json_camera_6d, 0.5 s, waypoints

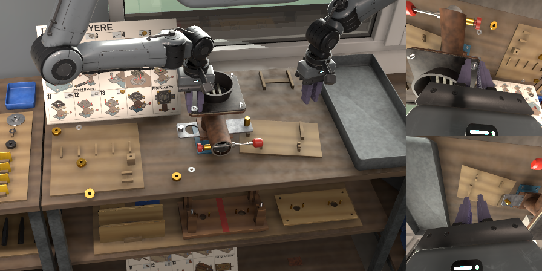R 303 -109 1685, -4 72 69, -91 26 -32, 18. L -25 -81 1640, -4 72 69, -99 8 -13, 19. Base. Camera 2075, 4 -72 -69
{"right": {"position": [0.303, -0.109, 1.685], "rotation": [0.406, 0.644, -0.648, -0.913, 0.256, -0.317], "gripper": 0.018}, "left": {"position": [-0.025, -0.081, 1.640], "rotation": [0.151, 0.685, -0.713, -0.988, 0.079, -0.134], "gripper": 0.019}, "base": [0.000, 0.000, 0.000]}

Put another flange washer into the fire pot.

{"right": {"position": [0.303, -0.110, 1.686], "rotation": [0.406, 0.645, -0.647, -0.913, 0.257, -0.316], "gripper": 0.018}, "left": {"position": [-0.024, -0.081, 1.640], "rotation": [0.149, 0.687, -0.712, -0.988, 0.076, -0.133], "gripper": 0.034}, "base": [-0.001, 0.000, 0.000]}
